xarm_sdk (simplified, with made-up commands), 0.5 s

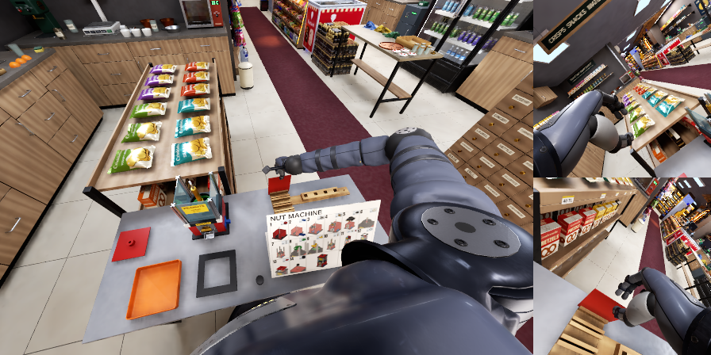R 561 -326 169, 5 -1 -100, 97 -25 5, 19, tips 15 30 124, 24 64 125, 6 64 125, -10 40 66, -22 40 59. L 459 371 561, 52 -25 -82, -74 35 -57, 35, tips 15 -22 124, 24 -71 125, 7 -71 125, -10 -40 66, -22 -39 59. Base. Head -27 52. Camera 117 -33 824, 55 -28 -79, -45 -89 0
right.set_servo_cartesian([560.8, -326.5, 168.5, 177.1, 0.0, 75.5])
right.set_gripper_position(167)
right.move_thumb(14.7, 29.9, 124.3)
right.move_index(23.9, 63.6, 125.5)
right.move_middle(6.4, 63.9, 125.2)
right.move_ring(-9.6, 40.4, 65.9)
right.move_little(-21.6, 39.6, 59.1)
left.set_servo_cartesian([458.9, 370.6, 561.4, -145.2, -0.1, -115.3])
left.set_gripper_position(307)
left.move_thumb(15.4, -21.7, 124.2)
left.move_index(23.8, -71.4, 124.9)
left.move_middle(6.7, -71.4, 125.0)
left.move_ring(-10.0, -40.4, 66.1)
left.move_little(-21.6, -39.3, 59.3)
base.move(0.0, 0.0, 0.0)
head.move(-26.6, 52.1)

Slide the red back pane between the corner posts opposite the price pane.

right.set_servo_cartesian([563.2, -328.9, 150.3, 177.1, 0.0, 75.0])
right.set_gripper_position(165)
right.move_thumb(15.0, 30.1, 124.2)
right.move_index(23.8, 63.4, 125.5)
right.move_middle(6.3, 63.9, 125.1)
right.move_ring(-9.6, 40.5, 65.4)
right.move_little(-21.3, 39.6, 58.4)
left.set_gripper_position(304)
left.move_thumb(15.5, -21.8, 124.2)
left.move_index(23.8, -70.6, 124.9)
left.move_middle(6.7, -71.3, 125.0)
left.move_little(-20.9, -39.4, 58.9)
